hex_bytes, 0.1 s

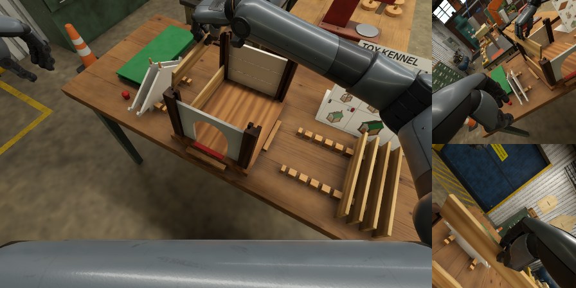R -35 371 563, -17 92 35, -87 -31 38, 3, tips 17 37 123, 24 57 124, 6 56 125, -13 54 120. L -381 305 360, 0 100 0, -42 0 -91, 22, tips 17 -27 124, 25 -66 125, 6 -66 124, -14 -66 121. Base. Head 0 60. Camera 686, 0 87 50, 100 0 0

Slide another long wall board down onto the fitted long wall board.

80C7F180C7F98037F3FFF8008008008007F57F4800800800800800800800800800800800800C48800800800800800800800800800800800800800800800800800
